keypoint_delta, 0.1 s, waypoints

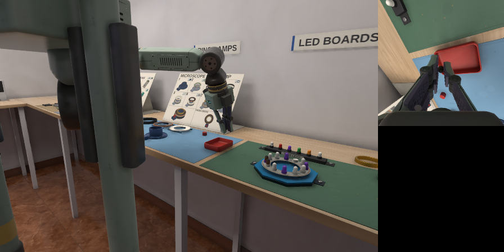R 133 196 757, 25 94 25, -84 34 -43, 9. Base. Camera 1096, 0 25 97, 100 0 0

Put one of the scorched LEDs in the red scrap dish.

R486516515494503496509497504 B500500500
